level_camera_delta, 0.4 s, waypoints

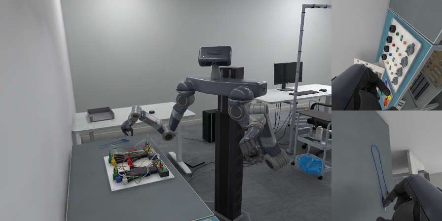R -285 588 1629, 16 89 42, -93 1 36, 11, tips 15 28 125, 15 65 125, 7 44 74, -10 40 66, -21 39 59. L 348 456 896, 23 77 -60, 93 0 36, 11, tips 15 -28 124, 15 -66 126, 6 -43 74, -10 -40 66, -22 -39 60. Base. Camera 1451, -1 25 97, 100 4 0

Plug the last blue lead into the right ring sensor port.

R457515567530539483500t500499500i500500500m500500500r500500500l500500500 L500500500500500500501t500499500i500500500m500500500r500500500l501500499 B500500500
